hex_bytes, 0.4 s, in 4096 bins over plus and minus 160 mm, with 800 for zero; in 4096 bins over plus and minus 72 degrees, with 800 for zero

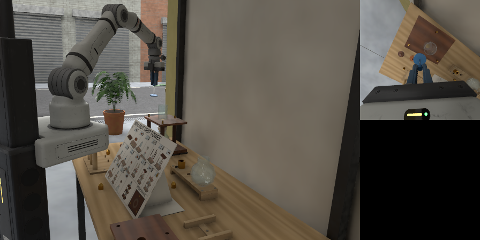R -142 174 1699, 0 100 0, 90 -1 -45, 13. Base. Camera 1293, 1 22 98, 100 -3 0

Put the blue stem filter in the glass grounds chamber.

8DD9D39BF8037FE7FEEBE800800800
